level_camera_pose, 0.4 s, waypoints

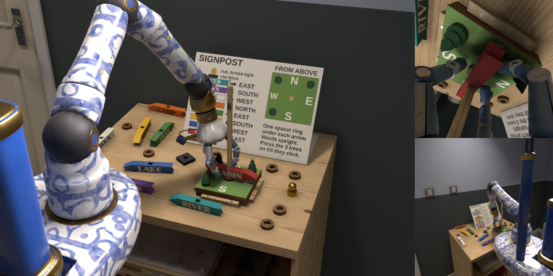R 27 848 1270, 25 95 -18, 39 7 92, 48, tips 0 -37 146, 25 17 145, -25 17 145. Base. Camera 1666, -1 51 86, 100 2 0
R507712567525595482539507592048t500500500i500500500m500500500 B500500500

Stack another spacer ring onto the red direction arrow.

R506709568525595482539507592056i505501501m495501501
